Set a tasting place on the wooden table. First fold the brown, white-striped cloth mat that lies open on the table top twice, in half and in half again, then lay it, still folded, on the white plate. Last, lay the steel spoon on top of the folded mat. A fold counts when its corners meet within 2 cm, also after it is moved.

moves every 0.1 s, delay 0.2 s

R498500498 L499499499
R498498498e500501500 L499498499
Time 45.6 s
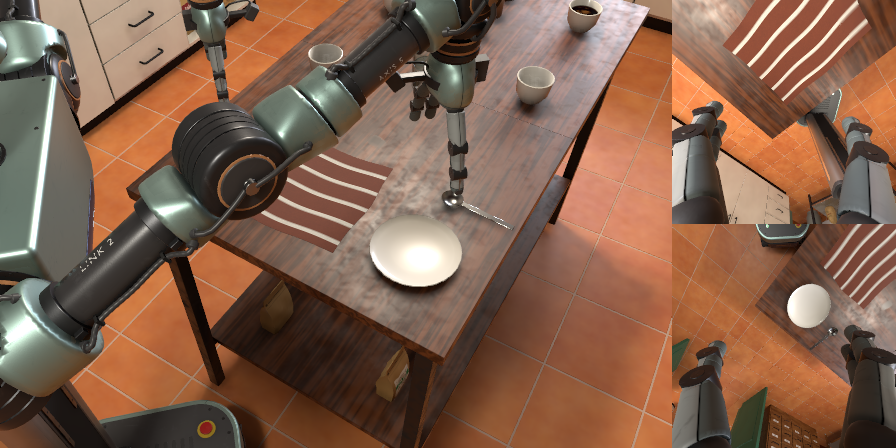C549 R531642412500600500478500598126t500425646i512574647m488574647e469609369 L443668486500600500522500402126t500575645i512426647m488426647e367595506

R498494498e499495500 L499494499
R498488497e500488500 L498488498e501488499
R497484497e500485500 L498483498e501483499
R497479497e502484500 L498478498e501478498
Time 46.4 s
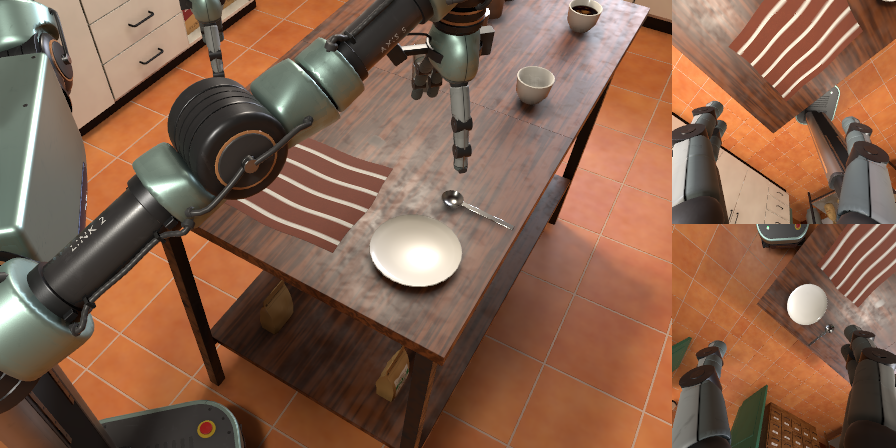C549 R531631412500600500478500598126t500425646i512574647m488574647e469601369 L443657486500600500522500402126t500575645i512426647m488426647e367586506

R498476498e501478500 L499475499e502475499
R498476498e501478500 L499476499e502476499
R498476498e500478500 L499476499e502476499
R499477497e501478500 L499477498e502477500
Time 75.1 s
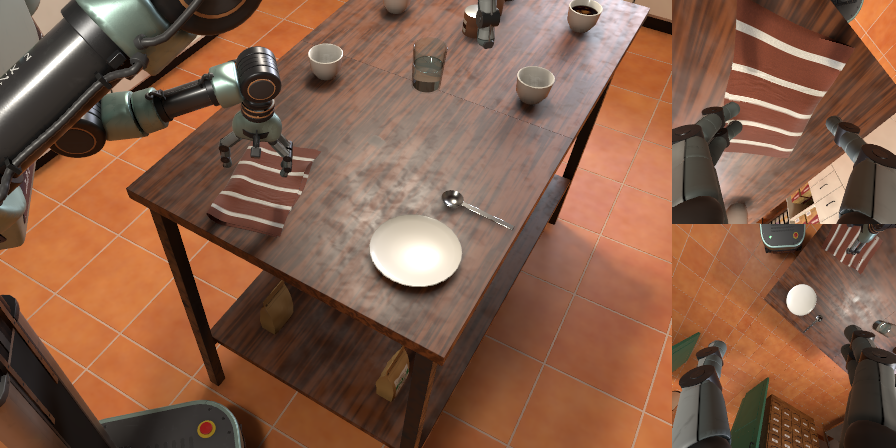C549 R531587412500600500478500598126t500425646i512574647m488574647e469555369 L455713478487599509401487494095t500557645i512444646m488444647e385667457

L496495505498483498500
L496495505498483498500
L496496505499483498500
L497495505500483498500
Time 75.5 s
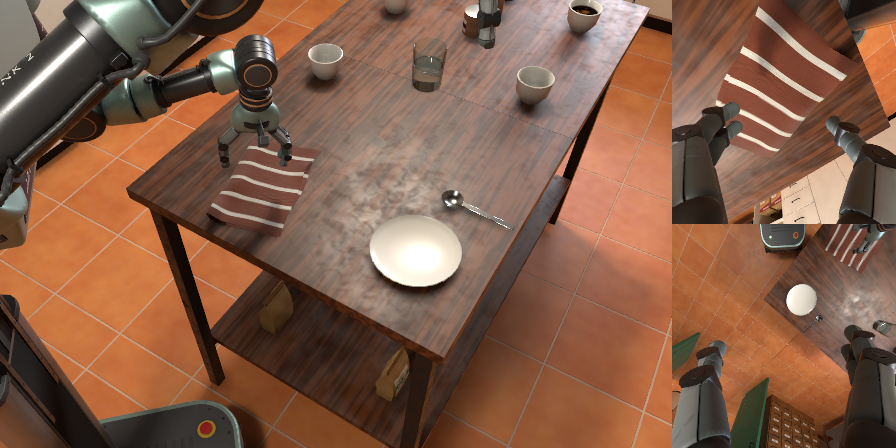C549 R531588412500600500478500598126t500425646i512574647m488574647e469555369 L454712480488599503404489473095t500557645i512444646m488444647e384666463

L497495504500483497500
L497495504500483497500
L496496504500483497500
L496495505501483496500
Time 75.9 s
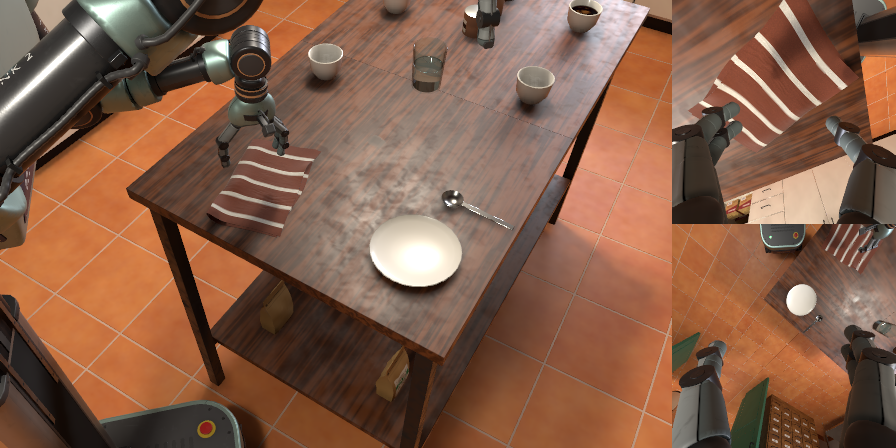C549 R531588412500600500478500598126t500425646i512574647m488574647e469555369 L453710482491600500415493448095t500557645i512444646m488444647e380663471

L496495505501483496500
L496495504501483496500
L497496504501483496500
L497496504501485496500
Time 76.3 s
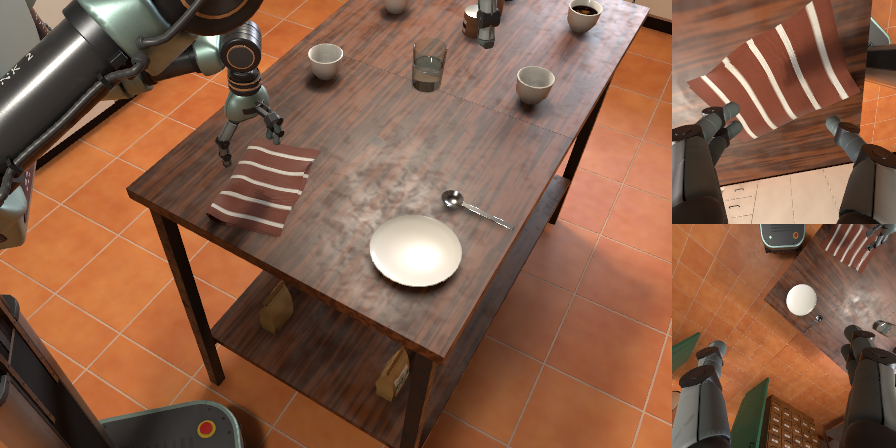C549 R531588412500600500478500598126t500425646i512574647m488574647e469555369 L452709484496600499428497431095t500557645i512444646m488444647e377662475

L497496503501487497500
L498497501501491498500
L499498500501495499500
hold
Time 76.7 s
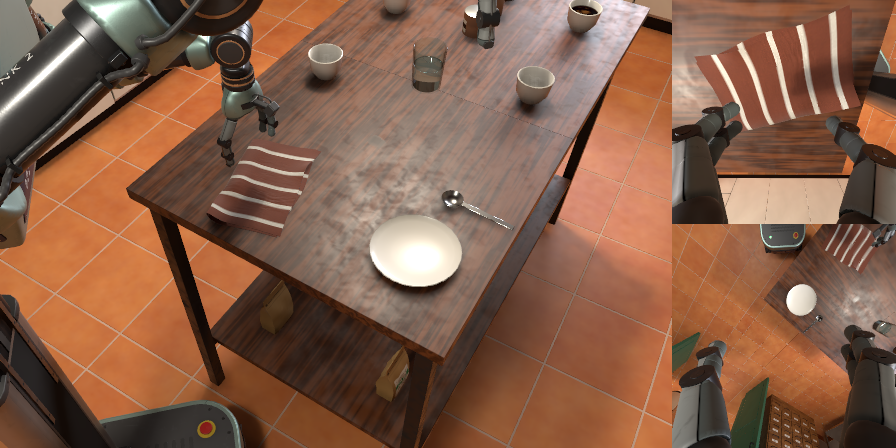C549 R531588412500600500478500598126t500425646i512574647m488574647e469555369 L451708486501600501445501417095t500557645i512444646m488444647e372659480

hold
L500506495500497500500
L502515490500493500500
L504524485500489501500
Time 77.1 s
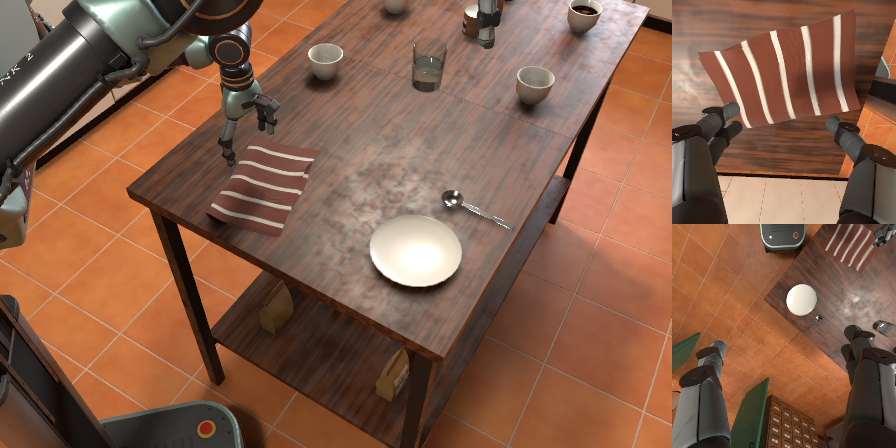C549 R531588412500600500478500598126t500425646i512574647m488574647e469555369 L452708486501600501446502416095t500557645i512444646m488444647e372659479

L505528482500488501500
L505531482499488501500
L505530484499489500500
R497500498 L503525490500492500500
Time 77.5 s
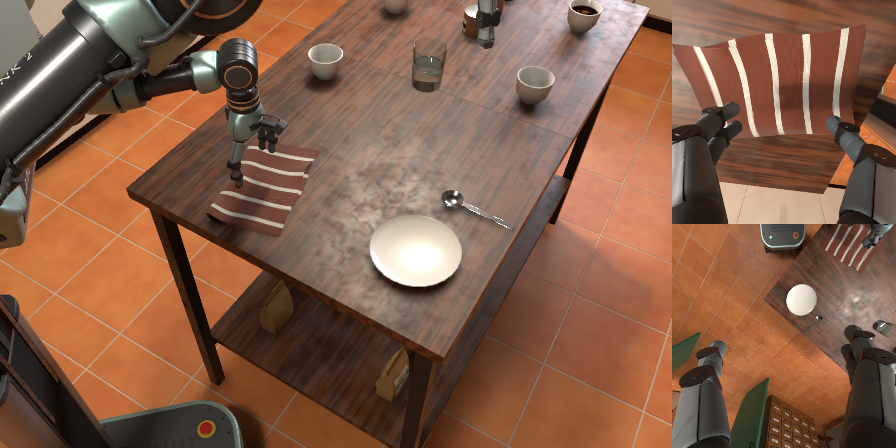C549 R531588412500600500478500598126t500425646i512574647m488574647e469555369 L453719480500600500460500409095t500557645i512444646m488444647e374664469

L501521494
L499517497
L499513499
L499507499
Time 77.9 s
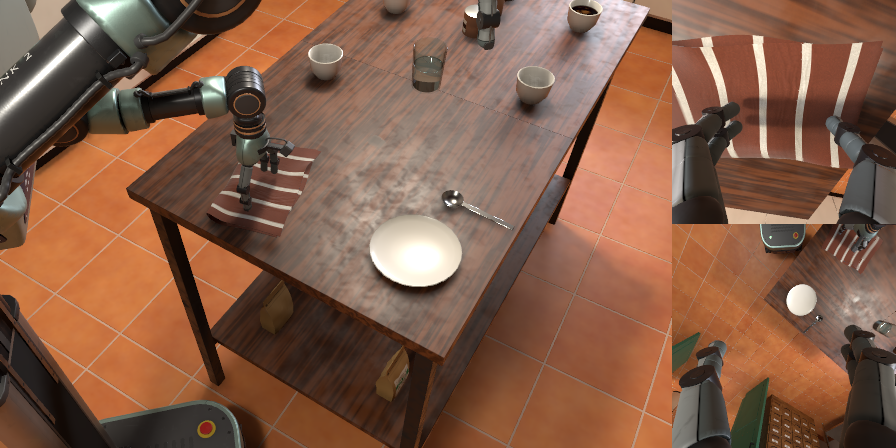C549 R531588412500600500478500598126t500425646i512574647m488574647e469555369 L455729477499600500468500405095t500557645i512444646m488444647e377666461

L498502499t500501500i500502500m500501500
L492502500500501500500t500497501i500505501m500504501
L484502501500502500500t500495501i500506501m500505501
L475502501500504500500t500495501
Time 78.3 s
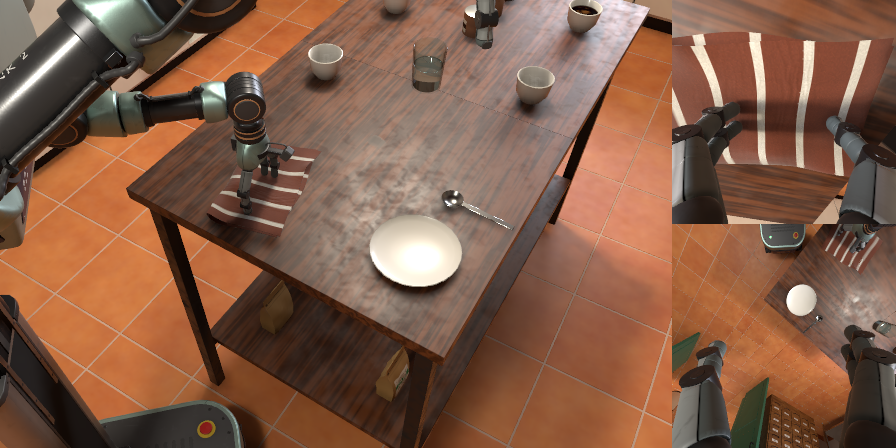C549 R531588411500600500478500598126t500425646i512574647m488574647e469555369 L454731477500600500468500405095t500557645i512445646m488445646e377666460

L468502502500505501500t500497500i500503500m500503500
L466503503500506501500t500499500
L466503504500506501500
L467503503500506501500
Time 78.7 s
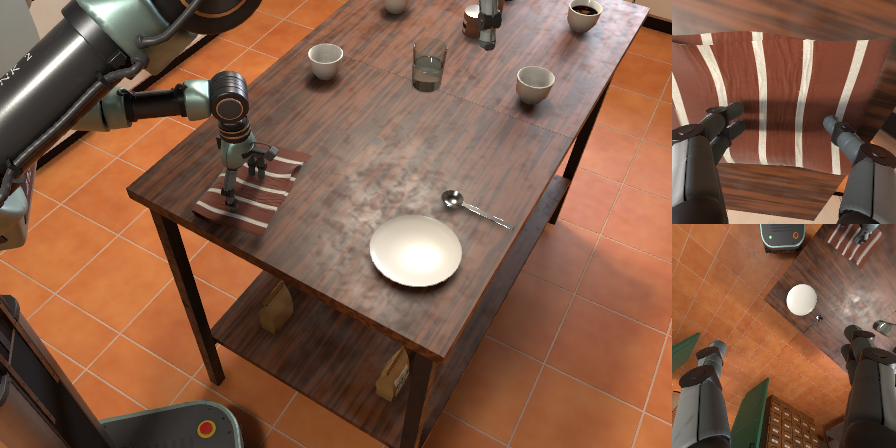C549 R531588411500600500478500598126t500425646i512574647m488574647e469555369 L446731478500600500463500407088t500554646i512448647m488448647e369665463

L467503503500506501500i500502500m500502500
L467502503500506501500
L466502503500506500500
L467502503500505500500
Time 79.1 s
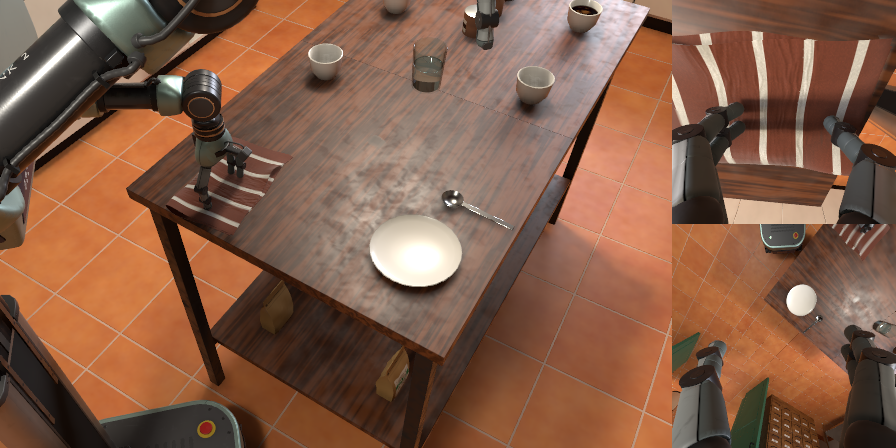C549 R531588411500600500478500598126t500425646i512574647m488574647e469555369 L432731479500600500454500411088t500554646i512449646m488448646e354658470

L468502503500505501500
L471502502500505501500
L475502501500505501500
L484502501
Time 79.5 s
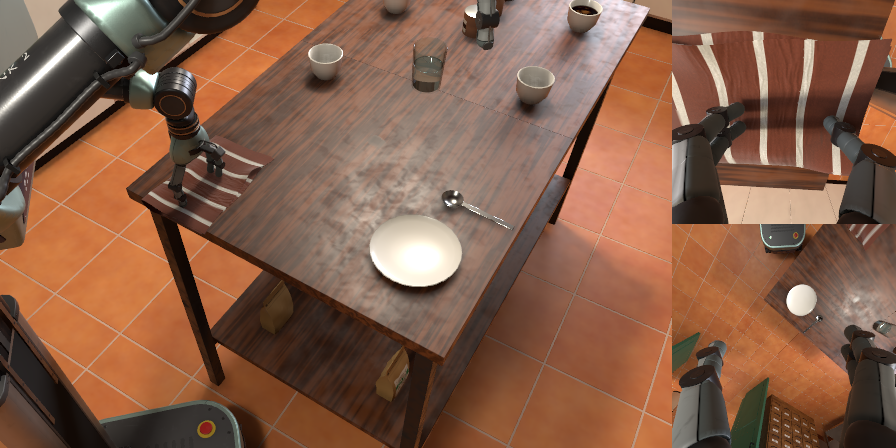C549 R531588411500600500478500598126t500425646i512574647m488574647e469555369 L420731481500600500448500415088t500554646i512449646m488448646e344650476

hold
hold
hold
L497498499
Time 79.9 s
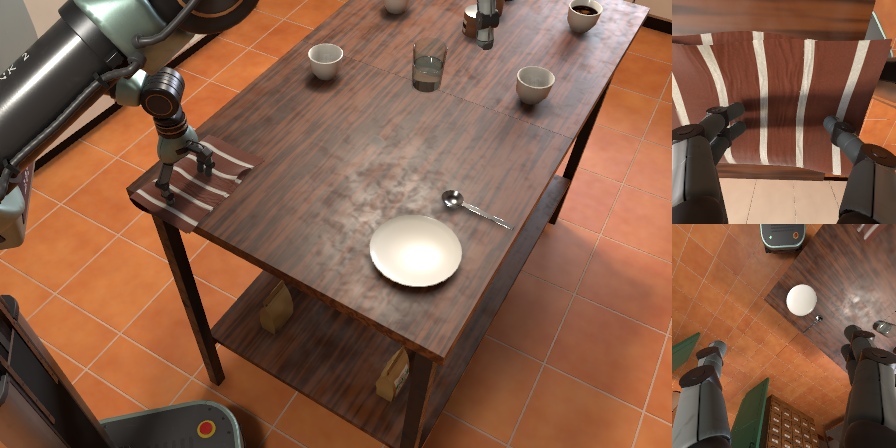C549 R531588411500600500478500598126t500425646i512574647m488574647e469555369 L417731481500600500446500416088t500554646i512449646m488448646e342647478

L496494498t500501500i500499500m500499500
L493492492497500499500t500505500i500494500m500495500
L488492484494500497500t500507500i500491500m500492500
L486496477495500495500m500493500
L487500474498500493500
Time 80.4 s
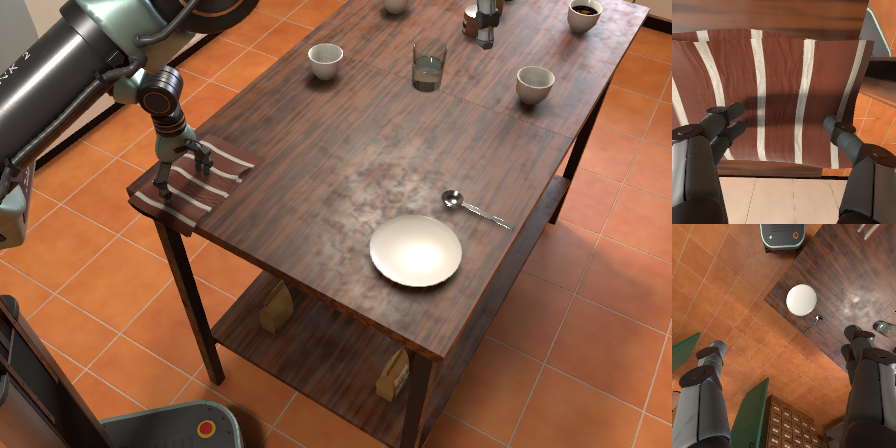C549 R531588412500600500478500598126t500425646i512574647m488574647e469555369 L416730480500600499446499416090t500555646i512448646m488448647e340646480

L493504477504500492500m500498500
L498506483510500492500
L502507486513500491500
L502508487513500491500
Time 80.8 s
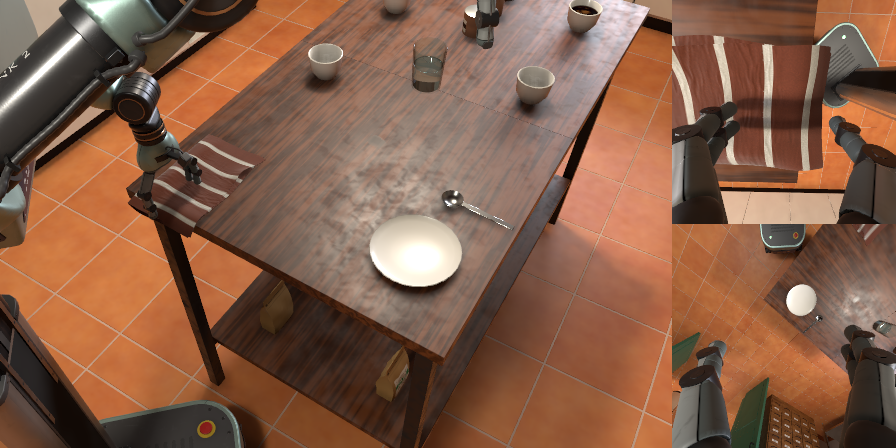C549 R531588412500600500478500598126t500425646i512574647m488574647e469555369 L411730471509600496446501416102t500560646i512441647m488441647e332642475

L502508488514500492500
L502508489514500492500
L502507489514500491500
L502507491513500492500
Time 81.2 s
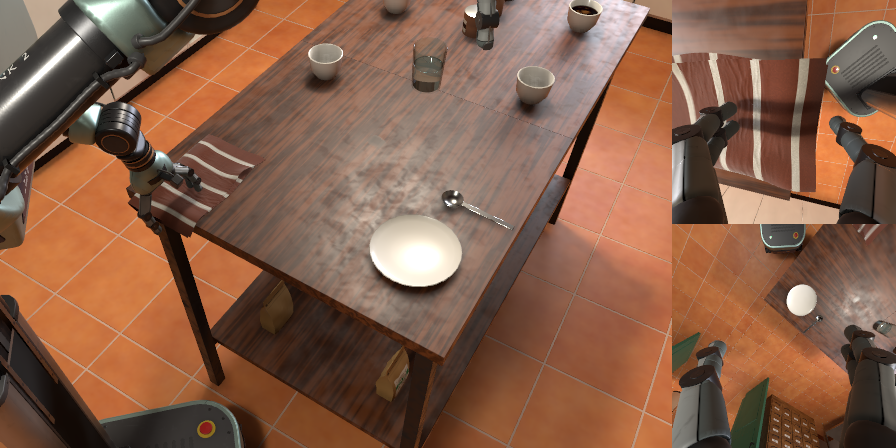C549 R531588411500600500478500598126t500425646i512574647m488574647e469555369 L413733466521597514447523418103t500561646i512441647m488441647e327646449

L506505500510500494500
L511503510506500496500
L513501517
L511500518
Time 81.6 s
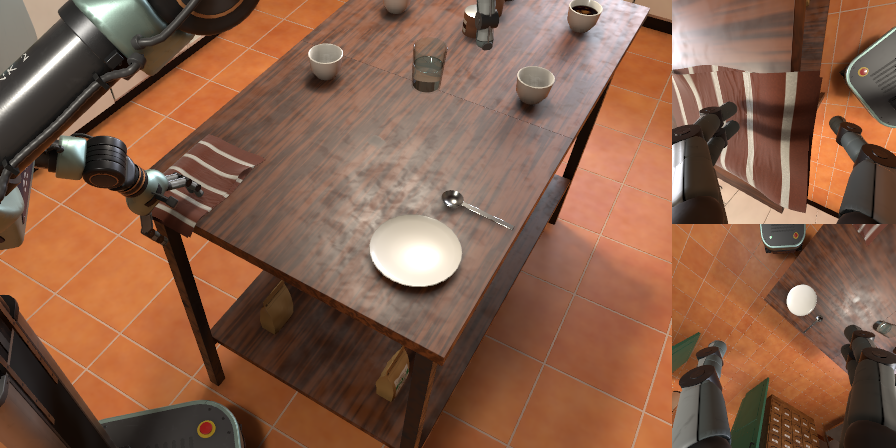C549 R531588411500600500478500598126t500425646i512574647m488574647e469555369 L415736465532589532451544425103t500561646i512441647m488441647e329647432

L506499512
L502499504
hold
hold
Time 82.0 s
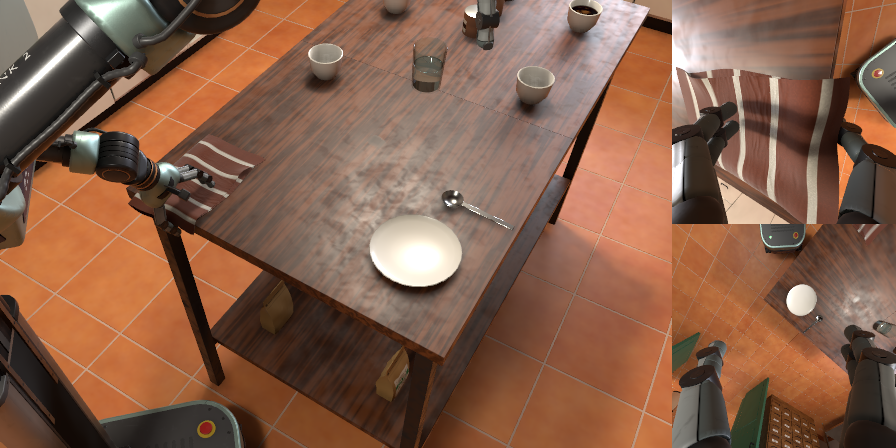C549 R531588412500600500478500598126t500425646i512574647m488574647e469555369 L420736471532589532452545425103t500561646i512441647m488441647e330649438

hold
hold
hold
L499500500
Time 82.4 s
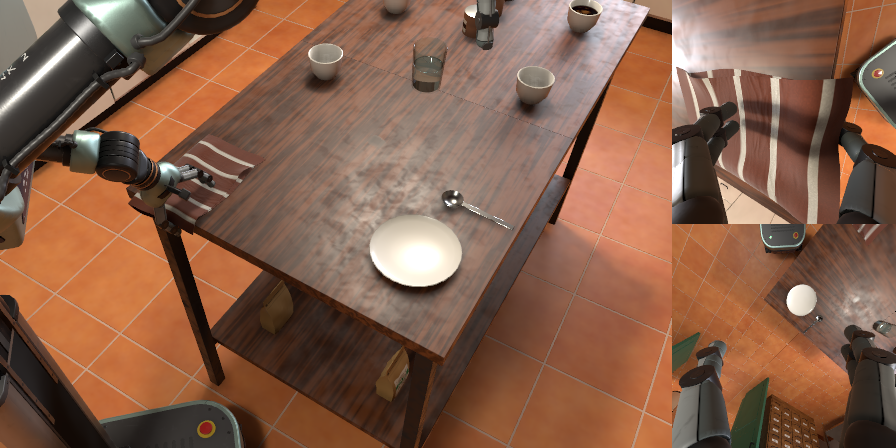C549 R531588411500600500478500598126t500425646i512574647m488574647e469555369 L419736470532589533452545425103t500561646i512441647m488441647e331649438

hold
hold
hold
L499498498t500494500i500505500m500505500
